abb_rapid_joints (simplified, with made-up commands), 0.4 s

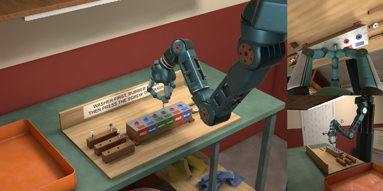R joints 32 25 111 27 -104 150, 472 -188 133, -1 0 -100, -98 -21 1, 4, tips 0 -9 136, 9 5 136, -10 6 136. Torso joints 712. Base. Camera -156 1149 987, 41 -77 -49, -88 -47 -1
MoveAbsJ [32.1,24.7,111.2,27.3,-103.5,150.0], v10, fine, tool0;
g_MoveTo 3.8;
Set_thumb [0.0,-9.3,136.2];
Set_index [8.6,4.9,136.3];
Set_middle [-9.9,5.7,136.4];
Set_torso [712.0];
Set_base [0.0,0.0,0.0];

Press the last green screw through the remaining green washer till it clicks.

MoveAbsJ [32.1,20.7,107.6,26.7,-96.8,146.4], v150, fine, tool0;
g_MoveTo 0.0;
Set_thumb [0.0,0.7,128.1];
Set_index [-3.9,-2.5,125.7];
Set_middle [4.1,-2.3,124.4];
